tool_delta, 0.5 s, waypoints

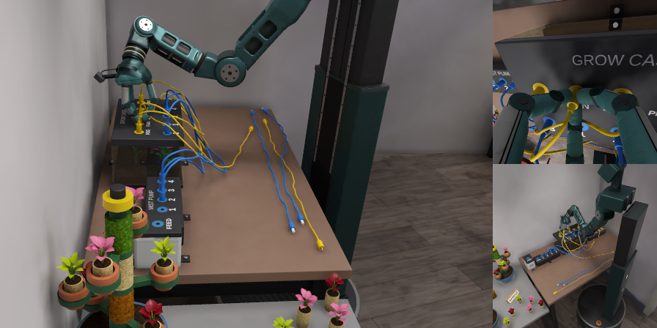R -249 580 1378, 18 96 -23, 46 13 88, 7, tips 0 -12 151, 10 6 150, -11 6 150. Base. Camera 1529, 4 45 89, 100 -8 0

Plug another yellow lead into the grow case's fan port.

R499499499500500500506t500493501i506503502m494503502 B500500500
